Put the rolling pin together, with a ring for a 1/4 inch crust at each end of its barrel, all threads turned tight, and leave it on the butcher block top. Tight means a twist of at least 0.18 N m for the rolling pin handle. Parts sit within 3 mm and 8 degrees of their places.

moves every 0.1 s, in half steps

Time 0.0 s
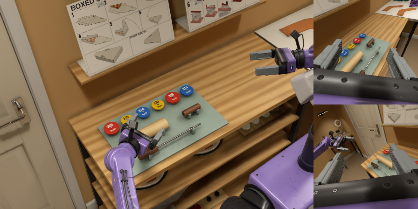C547 R571728506400509499501519598094e702758498 L480760470540526588586524454094e483763343

hold
B503500505
B509500519
L497500500 B518501537
R492502503 B526501553
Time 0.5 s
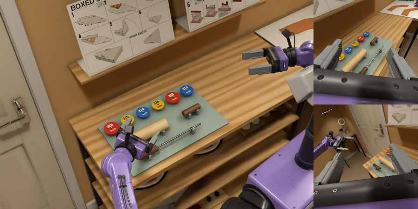C547 R562727507401509492494519598094e694758505 L474759464533526591589525461094e484763339

L492504501 B531502562
B533502566
B532502563
B527501553
B520501540
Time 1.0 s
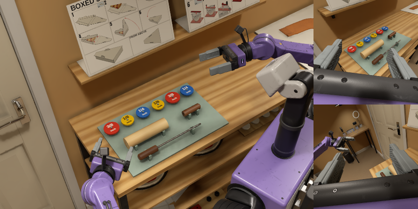C547 R528728507405510471473519594094e658758535 L451760446513526596595524481094e490764326

B511500523
R507498498 L506498500
R508498499 L506498502
R508498499
hold
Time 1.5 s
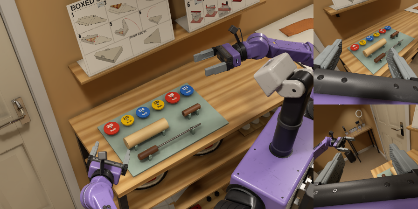C547 R526728507406509469471519594094e652758539 L450759444510526596595525483094e491763324

L496502502
hold
hold
hold
hold
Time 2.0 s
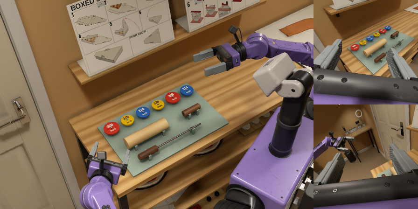C547 R525728507406509469471519594094e652758539 L450760444511526596595524483094e491763324

hold
hold
hold
L502494504503500503500
L502484513506500505500
L502472523511500509500
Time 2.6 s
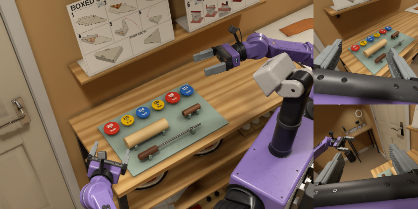C547 R525728507406509469471519594094e652758539 L450759444510525596595525483094e491763324

L502460534517500514500
L502448547520498520500
L501440557524494524500
L500434567526490528500
L498436575526486531500
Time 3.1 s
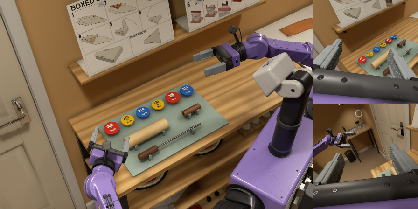C547 R525728507406509469471519594094e652758539 L450749453506513599591539489094e488754327

L494444585522480533500
L494456593516476533500
L493476600511470533500
L494498601499466534500
L498528602488464532500e463444579
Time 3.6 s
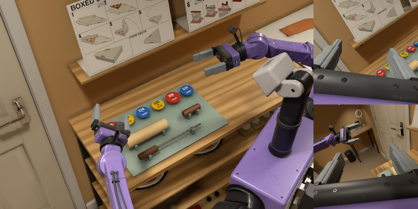C547 R525728507406509469471519594094e652758539 L449742471489502599581558508094e482743337

L507556599472464532500e465444589
L519590591457466528500e465454594
L532622579442472527500e467464599
L550646565431478525500e469474603
L568662546421488521500e473480604
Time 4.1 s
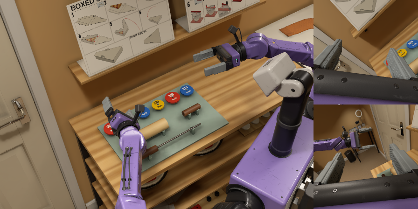C547 R525728507406509469471519594094e652758539 L452757488466523591566575505094e476735354

L585668527415498519500e476488604
L598666506413506514500e481494600
L608656488413514512500e485498593
L612642473417520507500e489504586
L608622464422524504500e492506576
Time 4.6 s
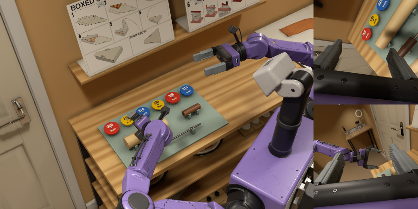C547 R525728507406509469471519594094e652758539 L470788490464564568557573462094e472733373

L599602459432526502500e494508564
L585580460445524499500e496510553
L568558464456520499500e497508540
L549538474470516498500e499506528
L527522484e500504516
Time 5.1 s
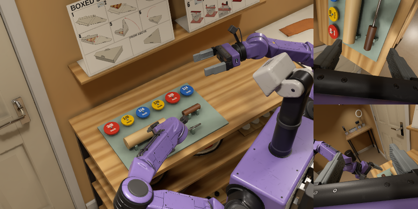C547 R525728507406509469471519594094e652758539 L486804483472585545548553430094e471735383

Le501502508
L505504497496502499500
hold
hold
hold
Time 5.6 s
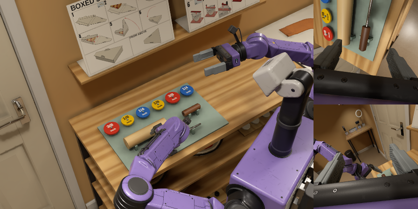C547 R525728507406509469471519594094e652758539 L488805482473587542547550427094e472735384

R493512505501500496500 L499502502500500500495
R482528511504500493497 L497504503502500501489
R466556524505502486500 L496508505
R451580534508504478500 L495512506500500500495
R439600542510504474500 L493516508
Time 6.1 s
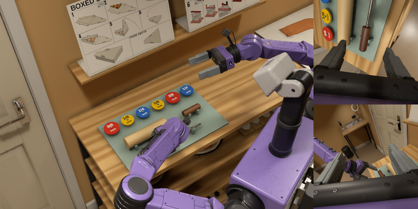C547 R520736510406518470473519594091e649757540 L487806483473587542547550427078e471735385

R432612547512504471500 L493518508500500500495
R430620550514504469500 L493518508
R428620552515504468496 L495518509500500500495
R428620552515504468500 L495520509
R428620552513504466500 L494520510500500500494
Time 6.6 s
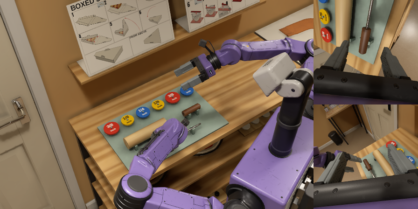C547 R508756519411537474478516596087e639751545 L486809484473587542547550427068e471737387

R430620553512506468500 L494520510
R430620553512506468500 L494518510500500500495
R431620551512506468500 L495518509
R431620551515504468496 L493518508500500500495
R431620551515504468500 L493518508
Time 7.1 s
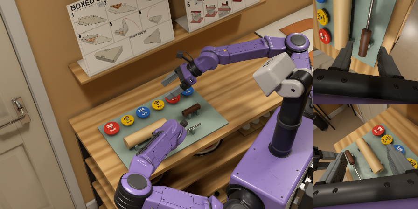C547 R493782530421559480484512598083e622746548 L485814486473587542547550427052e471739389

R430620553515504468500 L492518509502500501495
R430618553514506469500 L493520508
R431616554514506469500 L495520509500500500497
R433616553514506469500 L495518509
R433614553515504468497 L495516509
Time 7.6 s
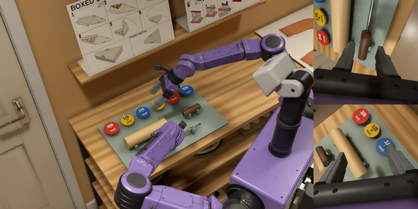C547 R481802539434574487488507599083e600745548 L484817488473587542547550427044e470741391

R434612551514504469500 L495514506
R438606547512504471500 L496510505
R449586537510504477500
R461564527509504484500
R476536516
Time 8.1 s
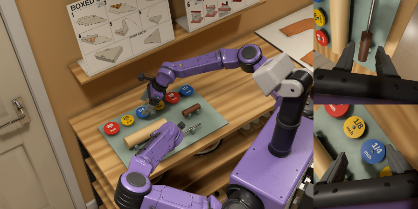C547 R470822548448585494491501600080e579752541 L483819489473587542547550427044e470742392

R488518508504502495500
R496506505
hold
hold
hold
R497506503 L499510504
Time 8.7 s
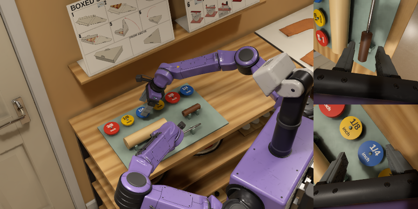C547 R468824549450587496492500600080e576753540 L483819489473587542547550427044e470742392

R495516506 L495522509
R494530510 L489540519
R491544513500498500500 L482552527501498498500
R492552512 L481560528
R493550508 L481560528
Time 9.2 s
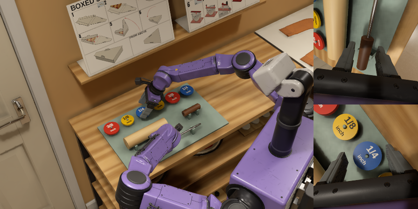C547 R467830551450587496491500600080e573757539 L481826492473587542548550428044e470746396

R497542503 L486548522
R500530500 L490534515502500501500
R500518500 L495518509
R501510498500500500460 L499512504502500501460
R500504500500500500460 L499504502500500500460
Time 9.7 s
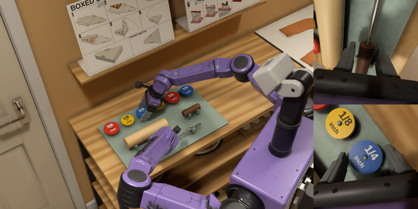C547 R467836551450587495491500600065e572761538 L479833496473586542548550428028e470750400

R500500500500500500460 L499500502500500500460
R502498501500500500490 L498500499500500500490
R500498500500500500490 L500500500500500500490
R500498500500500500490 L500500500500500500490
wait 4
R500488500 L500486500
R500474500 L498472499
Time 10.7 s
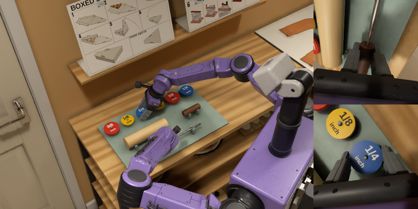C547 R467835551450587495491500600063e572761538 L479832496473586542548550428027e470750400

R500450497497500503500 L488450489503498503500e495482472
R499434492493500505500 L476434476509496505500e492474451
R496424480485502511500 L450424457516492512500e487476417
R492424467476500519500 L426424436524488515500e488476392
R488428455468500525500 L408428420528484519500e491488373
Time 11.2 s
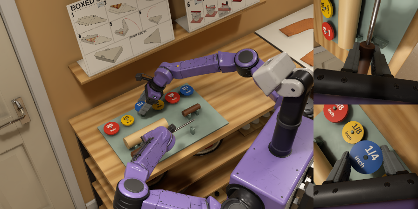C547 R466823548445583489491508599063e576756540 L471820489466581548547559435027e469746389

R488430450464500529500 L398432411533482520500
R488434447460500531500 L392434408534480522500
R489434445458500533500 L388438410534480522500
R489434445458500533500 L379442416536480523500
R489434445458500533500 L371448422534480525500
